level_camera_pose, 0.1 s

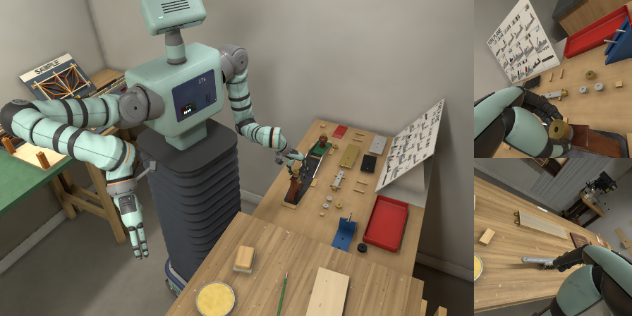R -253 662 530, 1 100 0, 29 0 -96, 81, tips 13 -10 103, 18 89 104, 3 90 105. L 188 940 1052, -1 100 -1, -97 -1 -26, 23, tips 12 -22 105, 20 -57 105, 6 -58 105. Base. Camera 1081, -3 63 77, 100 5 0
R437666382501600500529500404081t500500500i500500500m500500500 L547735513499600499403499474023t500500500i500500500m500500500 B500500500

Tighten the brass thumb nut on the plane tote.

R437665383 L547735513500600501400500491019t501497499i499502499m500502499
